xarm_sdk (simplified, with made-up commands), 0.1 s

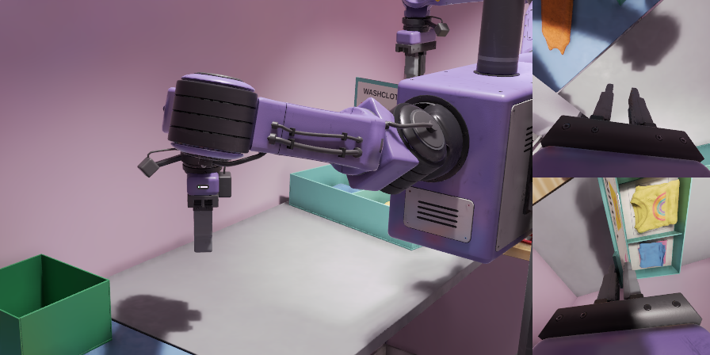R 476 -525 325, -2 -5 -100, 16 99 -5, 13. L 400 287 163, 0 0 -100, 71 -71 0, 29. Base. Camera -424 1126 625, 61 -74 -29, -77 -64 2
right.set_servo_cartesian([476.1, -525.5, 324.7, -176.9, -0.4, 170.9])
right.set_gripper_position(118)
left.set_servo_cartesian([400.3, 287.5, 162.5, 180.0, 0.2, 45.1])
left.set_gripper_position(262)
base.move(0.0, 0.0, 0.0)

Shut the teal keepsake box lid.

right.set_servo_cartesian([476.8, -518.7, 324.6, -176.2, -0.6, 170.9])
left.set_servo_cartesian([400.3, 287.6, 162.5, 180.0, 0.2, 45.1])
